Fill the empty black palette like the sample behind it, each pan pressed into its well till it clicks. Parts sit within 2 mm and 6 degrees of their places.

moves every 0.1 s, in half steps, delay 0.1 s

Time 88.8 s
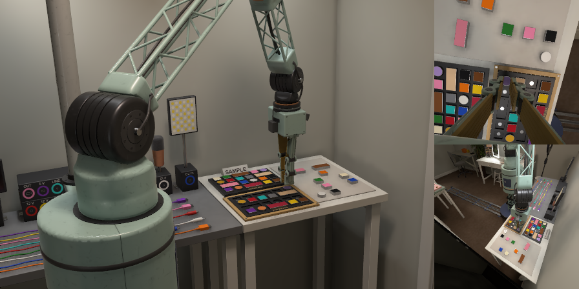C519 R553687708500600500537500407020e519502657

R557496487
R573502482
R583500479
R587500478
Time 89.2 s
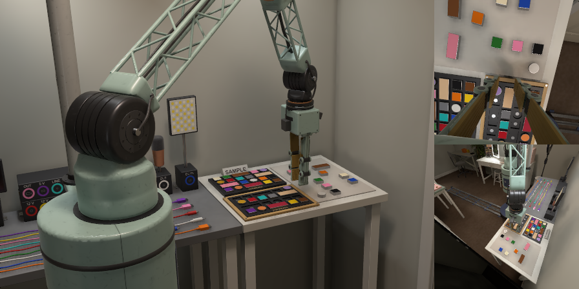C519 R565686706500600500537500407039e526503653

R586502479
R576504482
R564504484
R548506488
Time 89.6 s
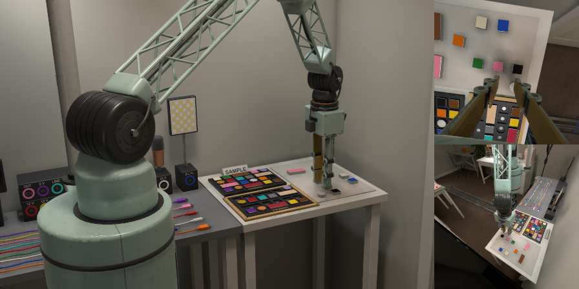C519 R583686701499600500537500407039e537508648

R535508492
R521508496
R512506497
hold
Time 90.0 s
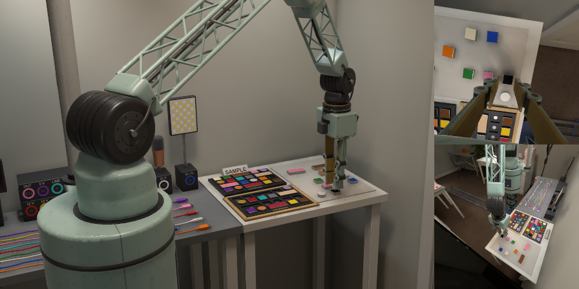C519 R591688699499600500537500407039e541511646

hold
hold
hold
R500514500
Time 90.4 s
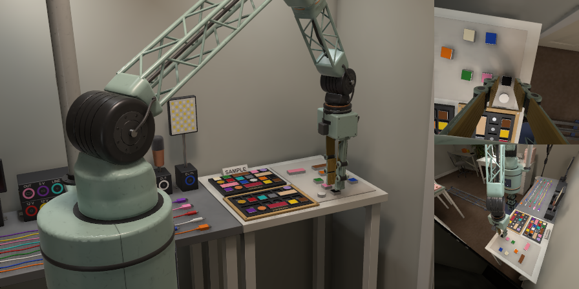C519 R592688699500600500537500407040e541511646

R500526500
R500526500
R500512500
hold
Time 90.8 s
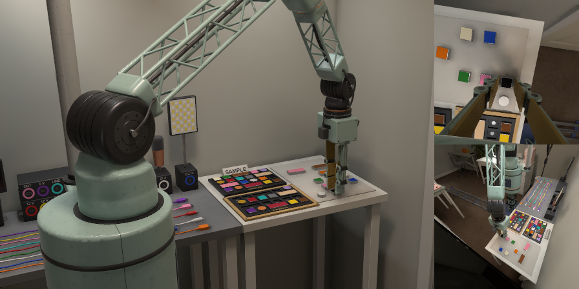C519 R592692699500600500537500407039e542514647

R500500500500500500478
hold
hold
hold
hold
